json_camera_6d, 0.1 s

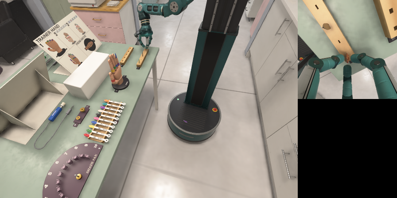R -21 -404 1124, -1 60 80, -24 -78 58, 17, tips 0 -16 153, 15 8 153, -15 8 152. Base. Camera 1556, -7 -61 -79
{"arm": {"position": [-0.021, -0.404, 1.124], "rotation": [-0.971, 0.187, -0.147, -0.238, -0.779, 0.580], "gripper": 0.017, "thumb": [0.000, -0.016, 0.153], "index": [0.015, 0.008, 0.153], "middle": [-0.015, 0.008, 0.152]}, "base": [0.000, 0.000, 0.000]}

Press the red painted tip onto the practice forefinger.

{"arm": {"position": [-0.021, -0.404, 1.123], "rotation": [-0.972, 0.186, -0.146, -0.237, -0.780, 0.580], "gripper": 0.016, "thumb": [0.000, -0.016, 0.153], "index": [0.014, 0.009, 0.153], "middle": [-0.014, 0.009, 0.152]}, "base": [0.000, 0.000, 0.000]}
